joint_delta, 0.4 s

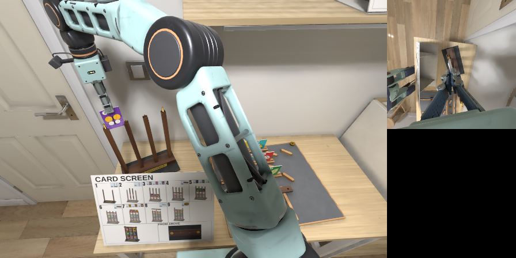R joints -24 44 32 56 -22 85 118, 504 389 427, 0 -1 -100, 93 38 0, 1. Torso joints 442. Base. Camera 1 131 829, 69 -4 -72, -5 -100 0

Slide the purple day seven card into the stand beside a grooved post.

R505505493542500454506499 B500500500
